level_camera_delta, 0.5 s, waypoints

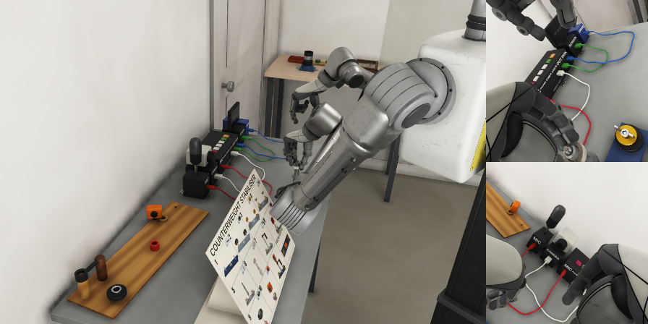R 222 605 1423, 1 100 0, -99 1 17, 16, tips 15 28 134, 16 73 135, 7 46 80, -11 43 71. L 202 718 1328, -1 100 0, 60 0 -80, 22, tips 15 -29 134, 26 -68 136, 7 -67 135, -11 -45 63. Base. Camera 1703, 1 48 88, 100 -3 0

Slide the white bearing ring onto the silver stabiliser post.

R500500500500500500499t500500500i501500500m500500500r500500500 L499514500500500500485t499492498i499503499m500502499r500500500 B500500500
